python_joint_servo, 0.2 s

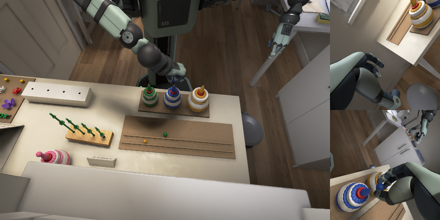R joints 143 29 34 111 5 -42 -86, 424 -72 938, 0 2 -100, -11 99 2, 10, tips 13 27 104, 20 50 105, 4 49 104, -9 36 47. L joints 145 89 71 121 83 -17 -82, 391 352 961, 0 0 -100, -86 50 0, 38, tips 13 -5 95, 13 -74 96, 5 -37 62, -8 -34 55. Torso joints 619. Base. Camera 817 -226 1478, -45 14 -88, 25 97 2
right.servo_j([2.502, 0.514, 0.597, 1.932, 0.090, -0.730, -1.503])
right.gripper.move(0.010)
right.move_thumb(0.013, 0.027, 0.104)
right.move_index(0.020, 0.050, 0.105)
right.move_middle(0.004, 0.049, 0.104)
right.move_ring(-0.009, 0.036, 0.047)
left.servo_j([2.528, 1.546, 1.241, 2.105, 1.442, -0.291, -1.425])
left.gripper.move(0.038)
left.move_thumb(0.013, -0.005, 0.095)
left.move_index(0.013, -0.074, 0.096)
left.move_middle(0.005, -0.037, 0.062)
left.move_ring(-0.008, -0.034, 0.055)
torso.move(0.619)
base.move(0.000, 0.000, 0.000)

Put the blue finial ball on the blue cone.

right.servo_j([2.486, 0.502, 0.586, 1.942, 0.089, -0.698, -1.519])
right.gripper.move(0.000)
right.move_thumb(0.014, 0.036, 0.102)
right.move_index(0.019, 0.044, 0.103)
right.move_middle(0.004, 0.046, 0.103)
right.move_ring(-0.009, 0.036, 0.046)
left.move_index(0.013, -0.074, 0.097)
